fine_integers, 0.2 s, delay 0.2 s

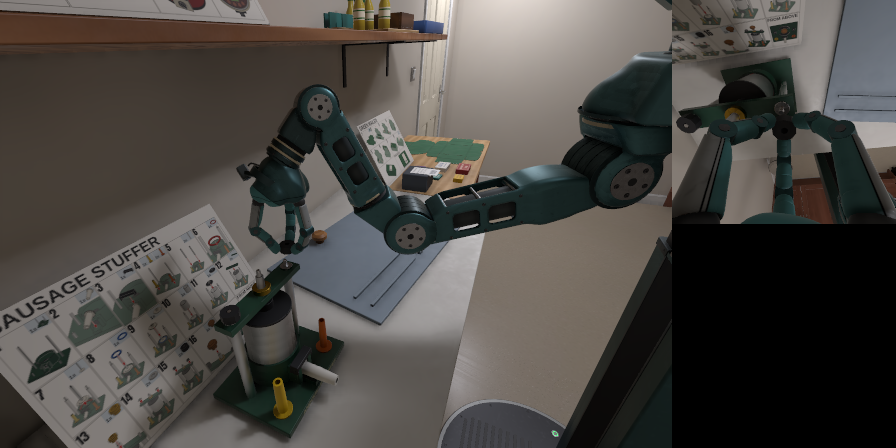R 564 269 1104, 2 1 -100, -62 -79 -2, 24, tips 0 -20 152, 18 10 152, -18 10 152. Base. Camera 238 673 1414, 42 -77 -47, -89 -46 -5
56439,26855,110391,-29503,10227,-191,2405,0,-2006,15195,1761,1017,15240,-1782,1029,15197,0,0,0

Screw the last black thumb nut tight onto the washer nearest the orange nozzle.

56182,27166,109249,-29846,9772,-28,911,0,-930,14714,563,118,14544,-582,229,14497,-1,0,-2
